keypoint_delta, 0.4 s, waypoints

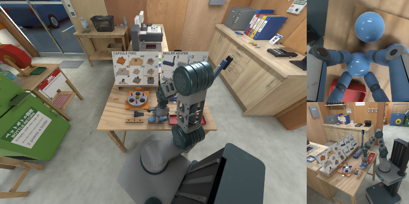R 59 702 422, 0 100 0, 50 0 87, 41, tips 0 -30 157, 30 0 158, 0 30 157, -30 0 158. Base. Head -52 50. Camera 742, 0 77 64, 100 0 0

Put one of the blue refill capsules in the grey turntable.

R485450511507499513491499488t500504499i494500498m500494498r507500497 B500500500 E501500
